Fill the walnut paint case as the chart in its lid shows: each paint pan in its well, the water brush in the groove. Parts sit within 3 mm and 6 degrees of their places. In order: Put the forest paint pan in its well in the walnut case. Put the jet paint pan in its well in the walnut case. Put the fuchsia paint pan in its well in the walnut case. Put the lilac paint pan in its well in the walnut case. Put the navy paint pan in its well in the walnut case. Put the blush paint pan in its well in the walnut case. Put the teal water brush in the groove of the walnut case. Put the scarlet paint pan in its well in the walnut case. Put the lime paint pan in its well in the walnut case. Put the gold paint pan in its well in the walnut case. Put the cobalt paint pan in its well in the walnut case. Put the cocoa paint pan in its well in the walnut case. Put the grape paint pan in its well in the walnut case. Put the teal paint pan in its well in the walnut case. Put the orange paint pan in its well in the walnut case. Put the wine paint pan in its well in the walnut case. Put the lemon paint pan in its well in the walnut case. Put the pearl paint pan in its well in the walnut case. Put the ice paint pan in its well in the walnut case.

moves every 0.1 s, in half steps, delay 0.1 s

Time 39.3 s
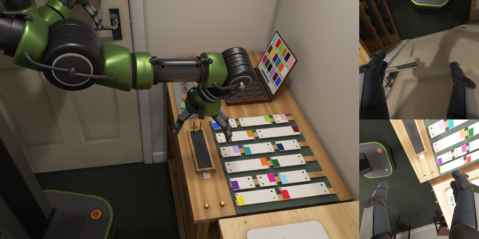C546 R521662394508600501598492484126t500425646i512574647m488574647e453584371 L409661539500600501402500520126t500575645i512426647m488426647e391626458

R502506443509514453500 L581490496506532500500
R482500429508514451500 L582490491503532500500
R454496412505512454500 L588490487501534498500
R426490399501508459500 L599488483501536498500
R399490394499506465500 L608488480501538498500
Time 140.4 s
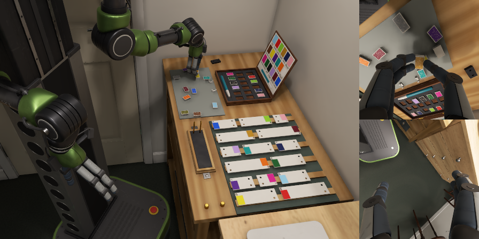C546 R449671356532593483582464456126t500425646i512574647m488574647e372605400 L525709529500600500540500592015t500517645i512484646m488485646e455629459

L624494471498466499500
L625496469499466497500
L625496469501466498500
L625498469500466500500
L624500471500466500500
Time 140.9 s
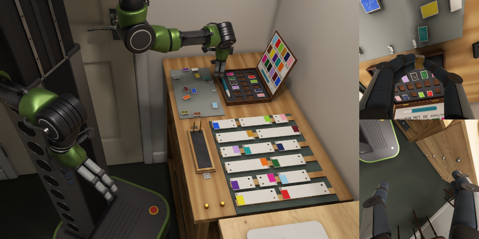C546 R449671357532593483582464456126t500425646i512574647m488574647e372605400 L552708523500600500517500599015t500517645i512484646m488485646e472631472

L624502471500468500500
L623504470500468500500
L613506472500472500500
L598508475498476499500
L572510482498484499500
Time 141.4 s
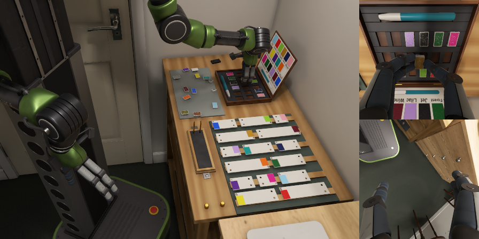C546 R449671357532593483582464456126t500425646i512574647m488574647e372605400 L576709517500600500495500600015t500517645i512484646m488485646e501625479

L547508488
L521504493500496500500
hold
hold
L498498499
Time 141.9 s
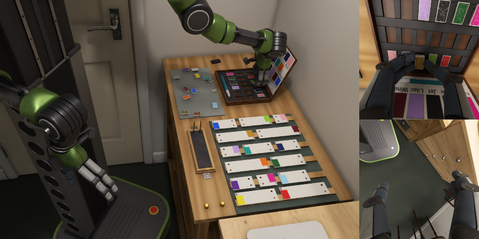C546 R450671357531593483583464456126t500425646i512574647m488574647e372605400 L589711514499600500485500599015t500517645i512484646m488485646e515618480

hold
hold
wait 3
L496496498t500496499i500505498m500504499
hold
hold
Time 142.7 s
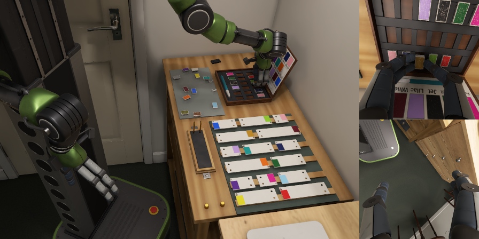C546 R450671357531593483583464456126t500425646i512574647m488574647e372605400 L589711514500600500485500599015t500517645i512484646m488485646e515618480

hold
L498504499
L498510499501502498500
L498514499
L498512499
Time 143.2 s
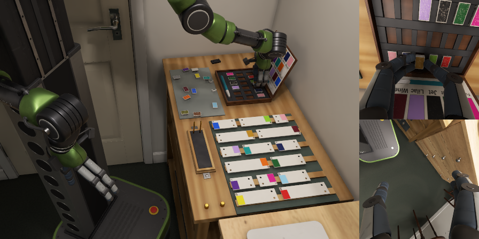C546 R450671357531593483583464456126t500425646i512574647m488574647e372605400 L589712514500600500485500599015t500517646i512485646m488485646e515618480

L498508499
hold
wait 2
Lt500497499i500503499m500503499
Lt500499500i500501500m500501500
L498496499t500501500i500499500m500499500
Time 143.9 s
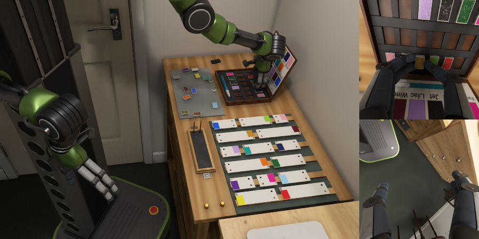C546 R450671357531593483583464456126t500425646i512574647m488574647e372605400 L589714514500600500486500599015t500517646i512485646m488485646e516618481

Lt500502500i500498500m500498500
Lt500503500i500497500m500496500
Lt500503500i500497500
hold
L497498501t500502500
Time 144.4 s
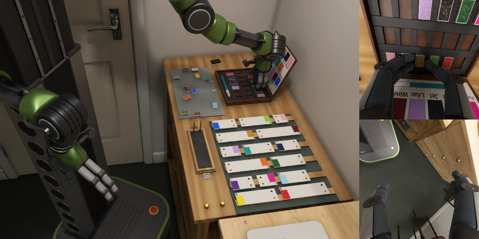C546 R450671357531593483583464456126t500425646i512574647m488574647e372605400 L589713514500600500486500599020t500520646i512482646m488482647e516618481

hold
L497494501t500502500m500499500
L497490501
L494482499500498500500t500502500
L487476498500494500500
L462472495500478500500t500499500
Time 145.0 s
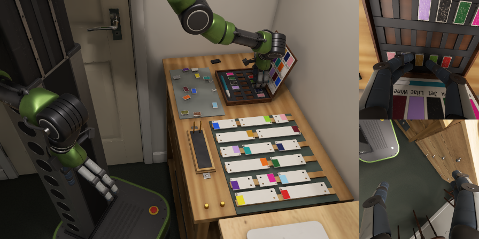C546 R450671357531593483583464456126t500425646i512574647m488574647e372605400 L588712514500600500485500599025t500522645i512481646m488480647e515618480

L436472490500460500500i500499500
L411476486500442500500
L396482484500430500500
L387488484500424500500
L387492484499422502500
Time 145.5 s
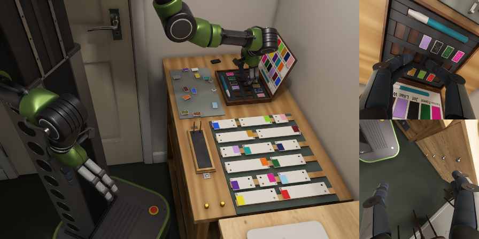C546 R449671356531593483583464456126t500425646i512574647m488574647e372605400 L573707512501600500451500587024t500521645i512480646m488480647e503624478

L387494484499420502500
L389498484499420502500
L387500484498422499500
L387504484500424496500
L384506482501426489500
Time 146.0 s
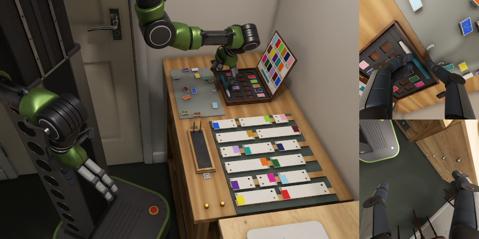C546 R449671357531593483583464456126t500425646i512574647m488574647e372605400 L549706508501600500411501545024t500521645i512480646m488480647e486629476

L383510484501428485500
L387514484500432487500
L400518485499438493500
L426520487498454499500
L453518492498472504500
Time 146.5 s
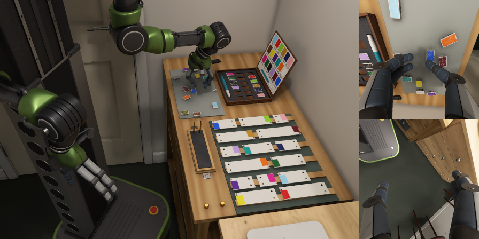C546 R449671356532593483582464456126t500425646i512574647m488574647e372605400 L525709505509600503400509496024t500521645i512480646m488480647e464631469

L477512497
hold
hold
hold
hold
hold
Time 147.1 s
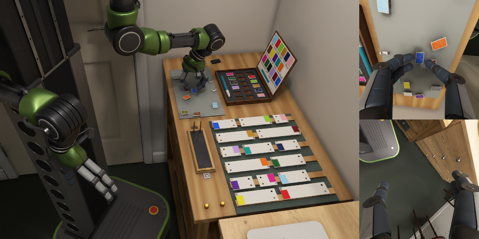C546 R449671357532593483582464456126t500425646i512574647m488574647e372605400 L521711505507600503401507488024t500521645i512480646m488480647e461630467

hold
L503502499
hold
hold
hold
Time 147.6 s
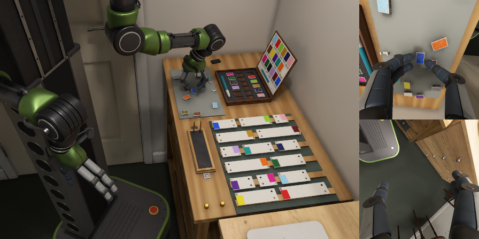C546 R449671356532593483582464456126t500425646i512574647m488574647e372605400 L521711505507600503401507488024t500521645i512480646m488480647e462630467

hold
L502504496499498502500
L504508491
L506516492497498505500
L503520495496498507500
L501520498496498507500
L500516500497498505500
